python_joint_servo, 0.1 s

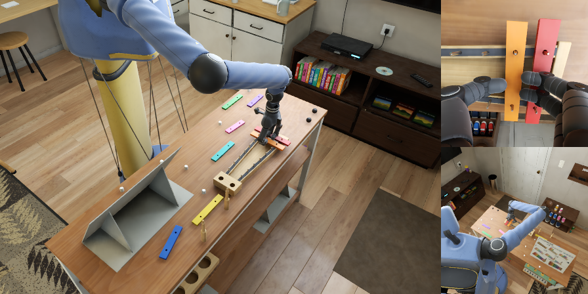R joints 80 43 -109 99 -66 -12 82, 714 -271 42, 0 -1 -100, 46 89 0, 21, tips 0 -24 159, 15 19 160, -15 19 160. Torso joints 862. Base. Camera 701 -1465 1131, -13 71 -70, 98 18 1
arm.servo_j([1.397, 0.749, -1.895, 1.725, -1.155, -0.202, 1.436])
arm.gripper.move(0.021)
arm.move_thumb(0.000, -0.024, 0.159)
arm.move_index(0.015, 0.019, 0.160)
arm.move_middle(-0.015, 0.019, 0.160)
torso.move(0.862)
base.move(0.000, 0.000, 0.000)

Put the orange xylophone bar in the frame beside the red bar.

arm.servo_j([1.401, 0.749, -1.893, 1.729, -1.162, -0.201, 1.440])
arm.gripper.move(0.027)
arm.move_thumb(0.000, -0.027, 0.159)
arm.move_index(0.015, 0.023, 0.160)
arm.move_middle(-0.015, 0.023, 0.160)
